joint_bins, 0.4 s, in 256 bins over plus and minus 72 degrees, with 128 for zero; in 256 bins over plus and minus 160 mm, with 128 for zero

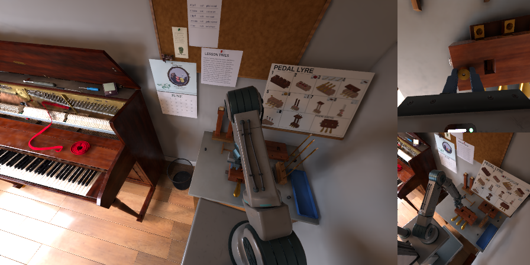R joints -27 56 -19 120 70 17 127, 462 74 94, 0 0 -100, 0 -100 0, 23. Torso joints 593. Base. Camera -2 172 920, 62 18 -76, 28 -96 0

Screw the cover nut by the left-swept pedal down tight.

124 130 123 128 134 133 155 79 128 128 128 128
